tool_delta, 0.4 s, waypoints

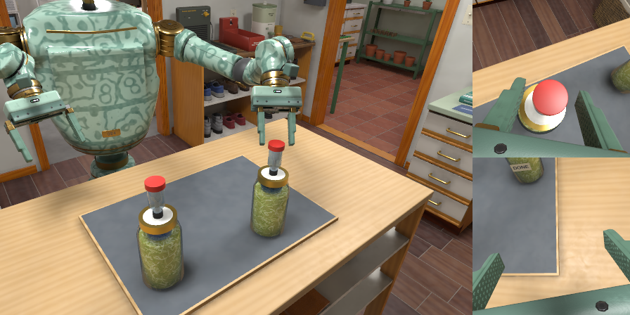R -394 398 689, 49 77 -42, -66 1 -75, 110. L 108 361 693, 4 74 -67, -100 0 -6, 56. Base. Camera 1482, 2 51 86, 100 -4 0

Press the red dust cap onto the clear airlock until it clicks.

R499500500500500500501 L491488451500500500540 B500500500
